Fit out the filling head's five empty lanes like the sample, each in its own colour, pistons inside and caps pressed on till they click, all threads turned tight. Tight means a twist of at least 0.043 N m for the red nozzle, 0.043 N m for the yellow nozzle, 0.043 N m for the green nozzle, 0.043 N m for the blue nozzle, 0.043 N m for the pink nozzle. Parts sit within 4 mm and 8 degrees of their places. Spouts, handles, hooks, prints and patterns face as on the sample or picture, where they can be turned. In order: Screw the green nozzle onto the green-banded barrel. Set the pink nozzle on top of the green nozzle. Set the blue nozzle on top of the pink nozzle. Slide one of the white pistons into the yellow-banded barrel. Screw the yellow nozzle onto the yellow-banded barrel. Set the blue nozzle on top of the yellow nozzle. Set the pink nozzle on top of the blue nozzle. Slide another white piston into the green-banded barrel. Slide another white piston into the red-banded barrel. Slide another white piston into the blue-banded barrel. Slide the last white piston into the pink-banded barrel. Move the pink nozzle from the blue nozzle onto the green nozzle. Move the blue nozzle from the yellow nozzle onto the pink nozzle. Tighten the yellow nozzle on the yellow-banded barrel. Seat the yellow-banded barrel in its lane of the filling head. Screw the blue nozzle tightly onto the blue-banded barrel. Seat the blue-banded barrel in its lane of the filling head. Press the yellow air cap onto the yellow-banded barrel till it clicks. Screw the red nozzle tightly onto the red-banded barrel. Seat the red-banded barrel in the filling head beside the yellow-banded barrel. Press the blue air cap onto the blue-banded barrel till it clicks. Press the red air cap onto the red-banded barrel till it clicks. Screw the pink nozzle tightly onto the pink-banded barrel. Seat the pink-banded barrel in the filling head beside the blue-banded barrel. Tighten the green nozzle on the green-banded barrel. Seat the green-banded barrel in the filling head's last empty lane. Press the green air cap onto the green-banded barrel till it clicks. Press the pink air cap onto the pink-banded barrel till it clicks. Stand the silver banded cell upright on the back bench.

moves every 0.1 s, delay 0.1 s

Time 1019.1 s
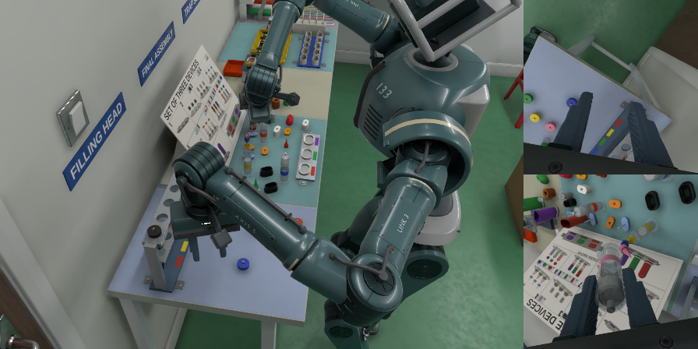C543 R497675504492584553513554417025e528602540 L474670378500600500402500481037e535640341

R518503539487498496500e525499560
R517518536486498496500
R514533530487498497500
R511542523488498498500
R510546518489498498500
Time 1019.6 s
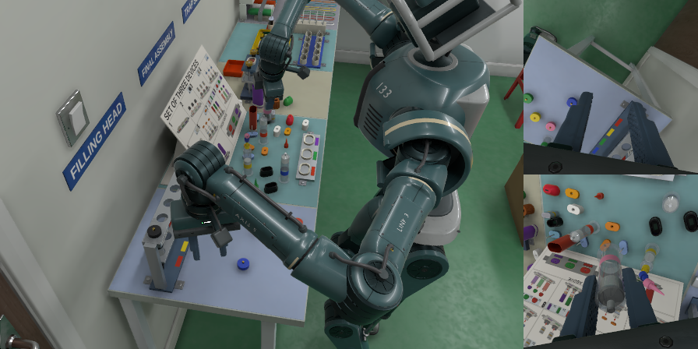C543 R505684521495594532519533407025e539606564 L474670378500600500402500481037e535640341

R509547517489497498500e512528529
R509547518489498498500e515527527
R509546518489498498500e517529526
R509545517489498498500e519535525
R509543516489498498500e521537523
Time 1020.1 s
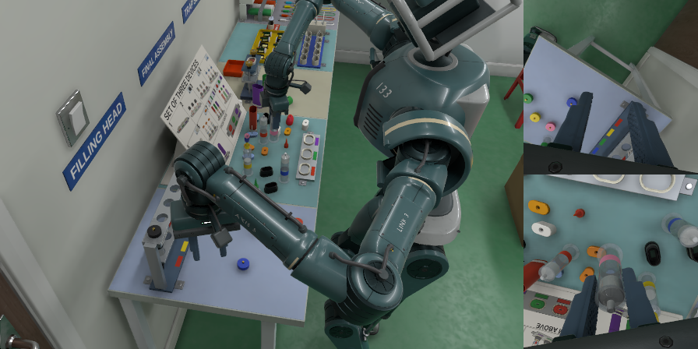C543 R510710531498599512524512404025e547622581 L474670378500600500402500481037e535640341

R508537514491498499500
R505526511493499500500
R503514506
hold
hold
